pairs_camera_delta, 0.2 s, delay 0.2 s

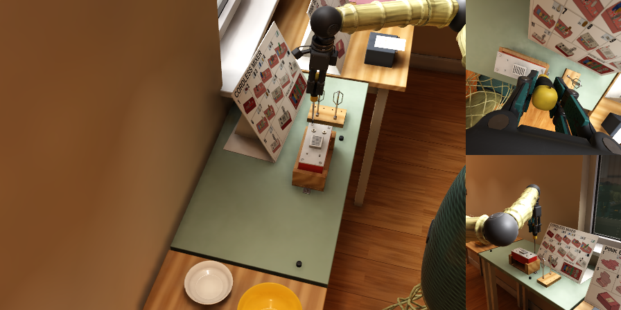R 257 -218 1684, -1 66 75, 22 -73 64, 31. Base. Camera 1393, -4 -67 -74

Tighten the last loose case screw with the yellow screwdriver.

position x=+0 y=+0 z=+0 rotation rx=-2.2 ry=-32.4 rz=-35.1 grip=-9 | base forward=+0 left=+0 turn_left=+0.0
